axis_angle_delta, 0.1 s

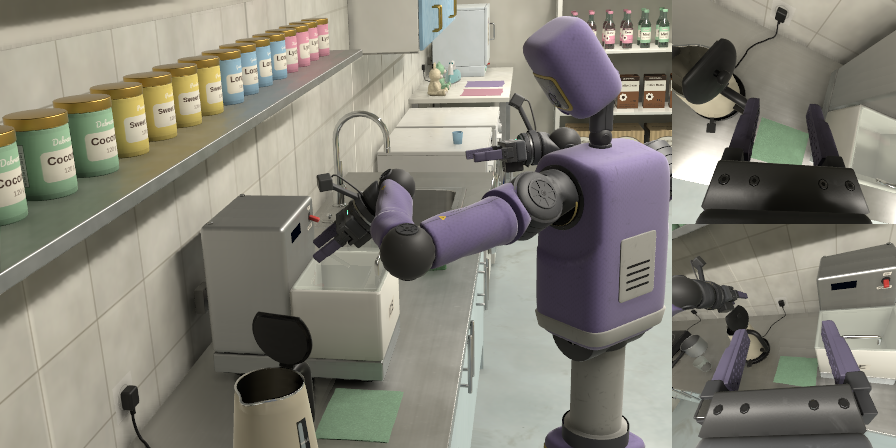R 307 22 1417, 48 87 -7, 86 -49 -16, 68. L 304 393 1311, 50 60 -62, 83 -53 17, 44. Camera -933 1123 1807, 81 -50 -30, -54 -84 -5

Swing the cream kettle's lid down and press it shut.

right position: 0.0 0.0 0.0; rotation: 0.69 -0.63 0.35 0.1
left position: 0.2 1.0 -1.3; rotation: -0.08 0.15 0.98 9.1
